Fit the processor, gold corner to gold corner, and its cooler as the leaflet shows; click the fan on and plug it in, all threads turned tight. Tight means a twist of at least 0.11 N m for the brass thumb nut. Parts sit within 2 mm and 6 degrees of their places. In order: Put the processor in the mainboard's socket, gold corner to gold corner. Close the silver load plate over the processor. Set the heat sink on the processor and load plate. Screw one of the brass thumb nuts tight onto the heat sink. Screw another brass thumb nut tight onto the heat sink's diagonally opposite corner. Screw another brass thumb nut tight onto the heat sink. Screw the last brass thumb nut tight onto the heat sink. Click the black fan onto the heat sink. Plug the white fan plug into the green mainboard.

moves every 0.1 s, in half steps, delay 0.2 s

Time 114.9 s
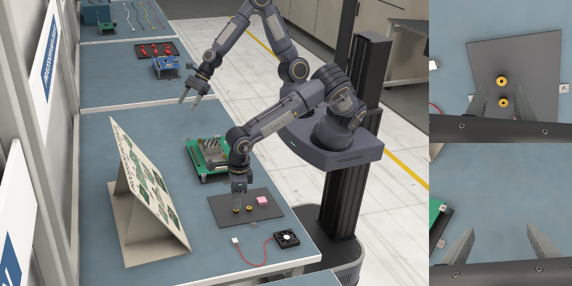C531 R469696658450577460437500578078e547594704 L519712514499600500494500600033e585617537

L502498501
hold
hold
hold
L500498503
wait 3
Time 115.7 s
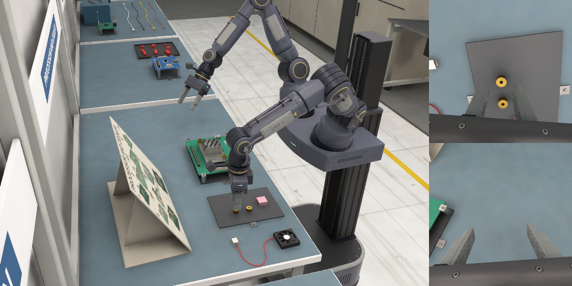C531 R469696658450577460437500578078e547594704 L518712515499600500494500600033e585617537

L503506503
L502516504501500498500
L502526501
L502532501
L502528501e491518489
L502520501e495516490
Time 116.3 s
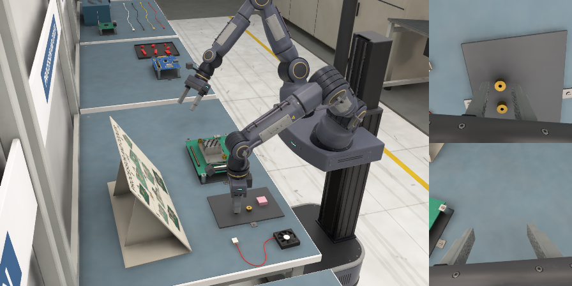C531 R469696658450577460437500578078e547594704 L518717515500600500494500600033e583618536

hold
L503502503500500500500
L502498501500500500466
hold
hold
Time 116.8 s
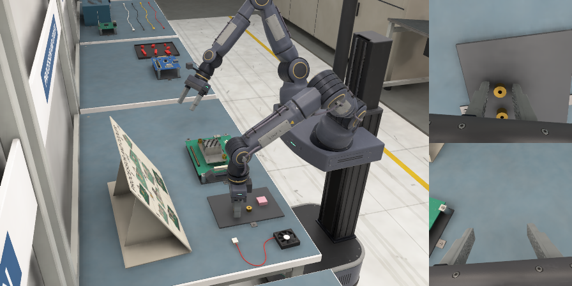C531 R469696658450577460437500578078e547594704 L519721515500600500494500600033e583621535

hold
hold
hold
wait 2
L502488501
L502476504500496500500
